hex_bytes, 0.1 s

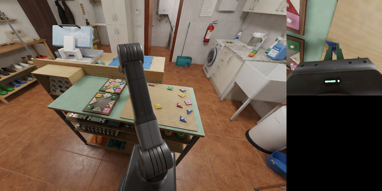R -95 591 739, 0 100 0, 98 0 22, 12. Base. Head 11 42. Camera 666, 0 67 74, 100 0 0

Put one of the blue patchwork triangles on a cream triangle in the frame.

8136D77FA8137FB81AFFA800800800800800
